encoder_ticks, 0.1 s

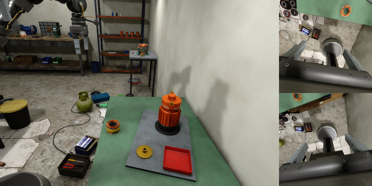R joints 167 -6 -147 82 -25 84 -171, 447 -64 1356, 0 0 -100, 0 -100 0, 110. L joints 141 20 -137 80 -77 50 135, 556 295 1207, 0 0 -100, 0 -100 0, 110. Torso joints 720. Base. Camera 863 -516 1372, 1 89 -45, 100 1 4
3945,1984,380,2977,1762,2999,100,110,3652,2278,491,2955,1170,2617,3585,110,720,0,0,2048

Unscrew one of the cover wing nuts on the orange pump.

3937,1983,374,2970,1765,3001,96,110,3645,2268,484,2939,1170,2624,3577,110,720,26,0,2029
